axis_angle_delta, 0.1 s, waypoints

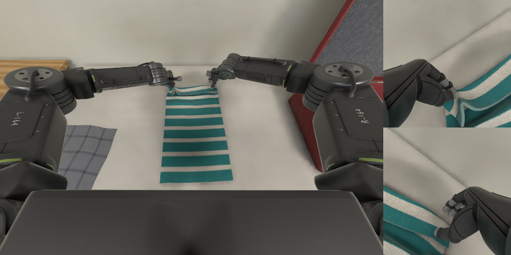R 664 -102 792, 0 17 -99, 100 6 1, 34, tips 12 16 105, 18 63 106, 3 63 106, -10 63 103, -24 64 92. L 645 96 798, 12 -17 -98, -99 -7 -11, 0, tips 13 -34 104, 19 -40 104, 3 -44 106, -10 -38 102, -23 -40 92. Base. Head 0 60. Camera 121 0 1284, 50 0 -87, 0 -100 0

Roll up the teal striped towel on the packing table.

right position: -0.1 0.0 -0.4; rotation: -0.01 1.00 0.04 2.1; gripper: 3.7; thumb: 0.0 -0.2 0.0; index: 0.0 0.1 0.0; middle: 0.0 0.1 0.0; ring: 0.0 0.1 0.0; little: 0.1 0.2 -0.1
left position: -0.1 0.0 -0.1; thumb: 0.1 -1.7 -0.8; index: -0.1 0.7 -0.3; middle: 0.1 0.7 -0.3; ring: 0.0 -0.1 0.0; little: 0.0 0.0 0.0
base: 0.1 0.0 0.0
head: -0.1 0.0
